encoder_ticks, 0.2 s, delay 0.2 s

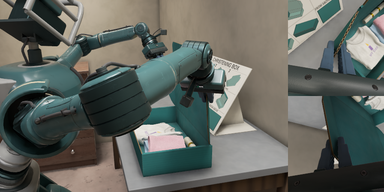R joints 130 58 -115 110 -64 48 -5, 499 -157 249, 44 56 -71, -79 62 0, 9. L joints 129 65 -116 89 128 -68 -38, 525 304 250, 36 -53 -77, -83 -55 -1, 10. Torso joints 270. Base. Camera 148 -862 497, 22 93 -29, 97 -24 -4
3527,2706,741,3296,1323,2592,1986,9,3515,2791,733,3060,3505,1278,1620,10,270,0,0,2048

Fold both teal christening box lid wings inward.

3636,2655,651,3401,1107,2556,2398,9,3585,2829,698,3206,3344,1354,1930,9,270,0,0,2048
